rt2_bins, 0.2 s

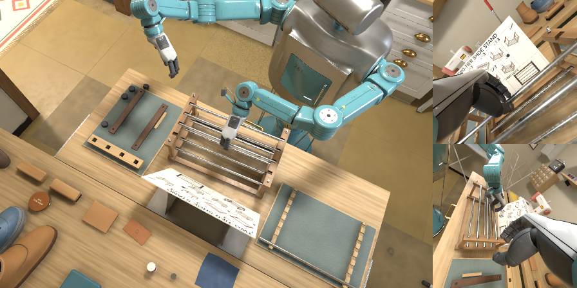R 544 -353 352, 0 0 -100, 26 97 0, 37, tips 15 21 125, 21 73 126, 4 73 126. L 545 -52 179, 8 4 -100, -93 -36 -8, 13, tips 15 -35 124, 21 -62 125, 4 -63 125. Base. Camera 997 241 1271, -34 -26 -90, -68 73 5

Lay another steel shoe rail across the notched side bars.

0 128 128 128 128 128 128 157 128 128 128 128 128 128 128 128 128 128 128 128 128 128 128 208 128 130 128 128 127 128 128 128 128 128 128 128
